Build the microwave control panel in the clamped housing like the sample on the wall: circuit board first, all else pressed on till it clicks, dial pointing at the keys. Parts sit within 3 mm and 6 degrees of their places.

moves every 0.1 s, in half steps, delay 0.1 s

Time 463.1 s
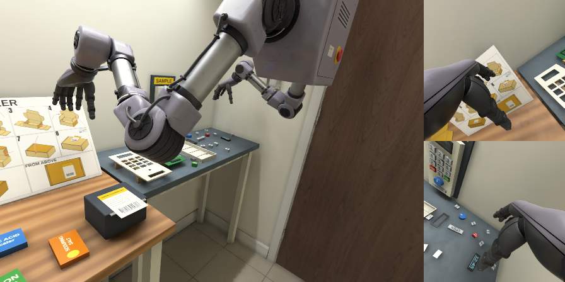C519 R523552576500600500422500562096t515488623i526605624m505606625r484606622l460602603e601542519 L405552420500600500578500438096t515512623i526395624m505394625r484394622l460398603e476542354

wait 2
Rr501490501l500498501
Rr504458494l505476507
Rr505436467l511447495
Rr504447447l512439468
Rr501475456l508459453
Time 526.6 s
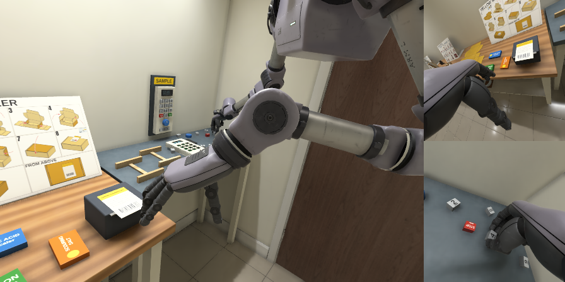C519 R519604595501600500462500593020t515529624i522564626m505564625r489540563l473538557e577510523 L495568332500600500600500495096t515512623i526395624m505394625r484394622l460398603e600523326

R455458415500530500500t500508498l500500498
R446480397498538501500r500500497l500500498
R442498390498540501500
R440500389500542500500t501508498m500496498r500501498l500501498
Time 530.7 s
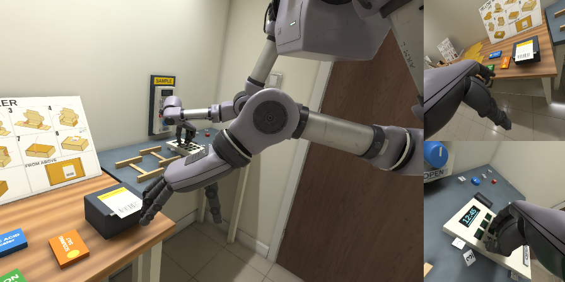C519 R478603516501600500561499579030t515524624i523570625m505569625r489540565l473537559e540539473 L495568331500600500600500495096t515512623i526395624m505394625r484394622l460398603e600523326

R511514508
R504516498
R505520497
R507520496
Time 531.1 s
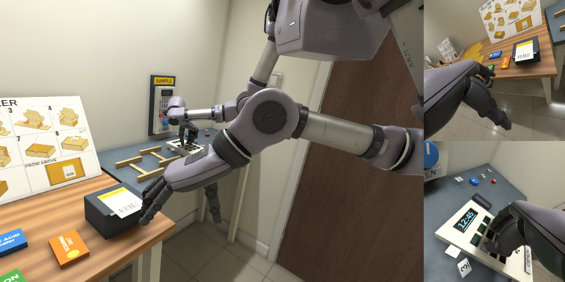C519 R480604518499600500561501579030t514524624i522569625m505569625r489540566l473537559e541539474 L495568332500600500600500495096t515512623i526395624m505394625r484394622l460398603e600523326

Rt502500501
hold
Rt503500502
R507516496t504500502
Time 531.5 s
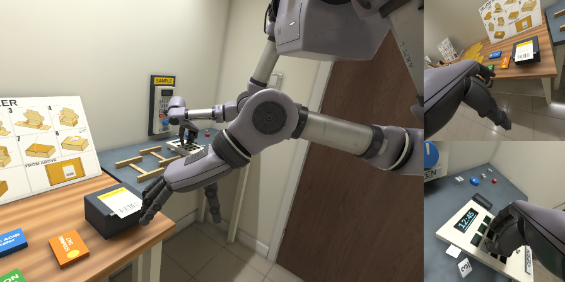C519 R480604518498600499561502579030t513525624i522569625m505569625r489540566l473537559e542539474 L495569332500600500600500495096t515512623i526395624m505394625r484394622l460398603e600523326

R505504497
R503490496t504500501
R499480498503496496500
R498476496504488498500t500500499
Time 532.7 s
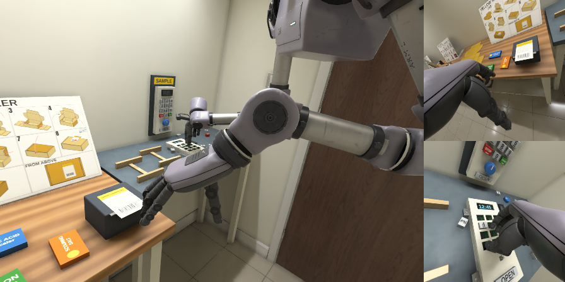C519 R484600506501600500466500594030t515525624i522569625m505569625r489540566l473537559e572540467 L495568331500600500600500495096t515512623i526395624m505394625r484394622l460398603e600523326

R514500466499416503500
R513500464499414503500
R513500464498414501500
R511500465498414501500
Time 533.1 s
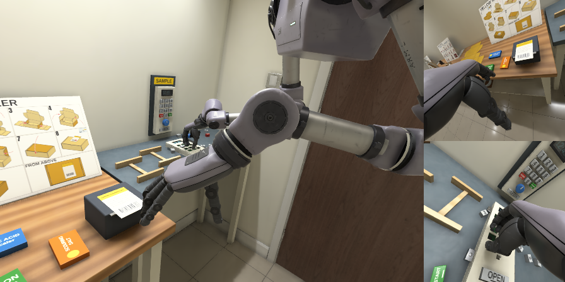C519 R487600499501600501421500562030t515525624i522569625m505569625r489540566l473537559e583537469 L495568331500600500600500495096t515512623i526395624m505394625r484394622l460398603e600523326

R510500468498416501500
R512500467498416501500
R512500467496418502500
R512500467496418500500
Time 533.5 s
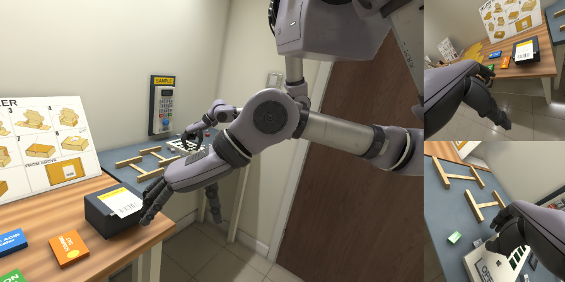C519 R489600492500600501400500504030t515525624i522569625m505569625r489540566l473537559e591532478 L495568332500600500600500495096t515512623i526395624m505394625r484394622l460398603e600523325

R511498465497414499500
R511498465497416499500
R511498465497416499500
R513500464497414499500
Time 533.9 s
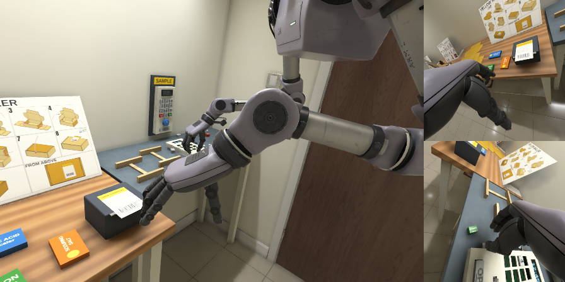C519 R492600485500600501416500445030t515525624i522569625m505569625r489540566l473537559e589529491 L495568331500600500600500495096t515512623i526395624m505394625r484394622l460398603e600523326

R511506465496414497500
R512512467496418497500
R508518473496436497500
R506524481497458499500
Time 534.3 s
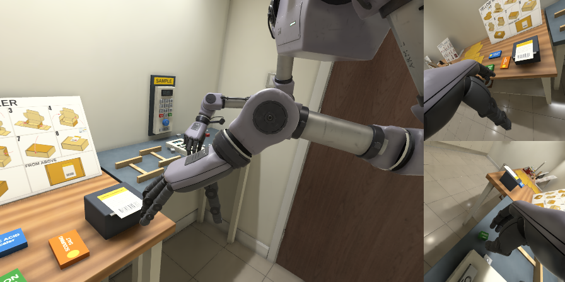C519 R494601478499600501462500407030t515525624i522569625m505569625r489540566l473537559e580531494 L495568332500600500600500495096t515512623i526395624m505394625r484394622l460398603e600523326

R502520490499480498500
R501514497
R501508502
R501506502
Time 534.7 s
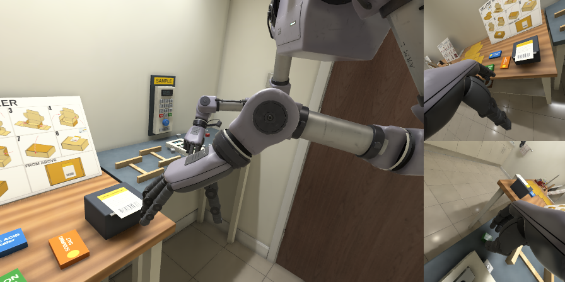C519 R495605476500600500475500403030t515525624i522569625m505569625r489540566l473537559e574534490 L495568331500600500600500495096t515512623i526395624m505394625r484394622l460398603e600523326

hold
hold
hold
R500506500500498500500
R500514500
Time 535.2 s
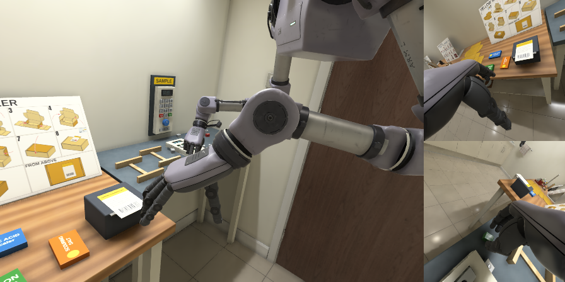C519 R495606476500600500475500403030t515525624i522569625m505569625r489540566l473537559e574534489 L495568332500600500600500495096t515512623i526395624m505394625r484394622l460398603e600523326

R500516500
R500516500t500502500i500498500m500498500
R500512500t500505500i500495500m500494500
R500508500t500509500i499492500m500491500
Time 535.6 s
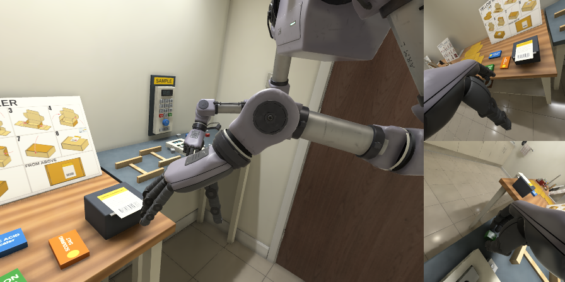C519 R495609476500600500475500403028t515525624i522568625m505568625r489540566l473537559e573535488 L495568332500600500600500495096t515512623i526395624m505394625r484394622l460398603e600523326

Rt500505500i500495500m500495500
Rt500504500i499495500m500494500
Rt500501500i500499500m500499500
Rt500505498i500497499m500497498r500500499l500500499
R500498500t501508498i500497499r500500497l500500497
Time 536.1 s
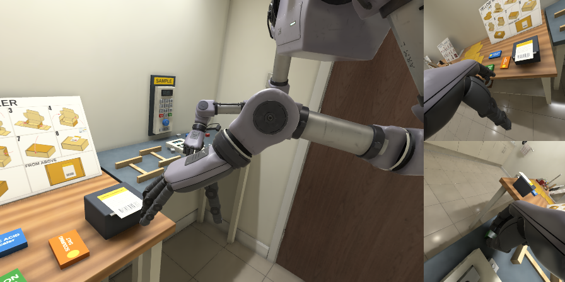C519 R495610476500600500475500403016t515530625i522562626m505561626r489540566l473537559e573535488 L495568331500600500600500495096t515512623i526395624m505394625r484394622l460398603e600523326

R500484500t501509498i500496499m500496499
R499466503500504500500m500496499r500500497
R496440509500520500500i500495499r500500497l500500498
R492424515500540500500t500507498l500500498
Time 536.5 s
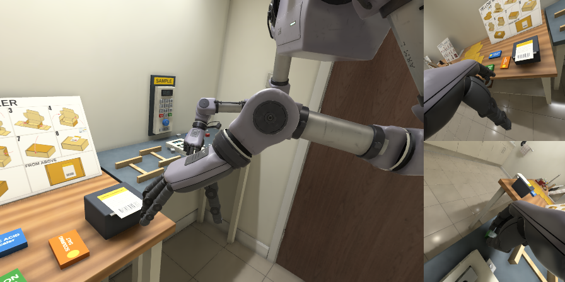C519 R495606476500600500474500403014t515532624i522562626m505561626r489540563l473537556e574534489 L495568331500600500600500495096t515512623i526395624m505394625r484394622l460398603e600523326

R490430523500558500500r500500497l500500498
R485452528500572500500
R484474529498580501500i500496499r500501498l500501498
R485492531499582503500
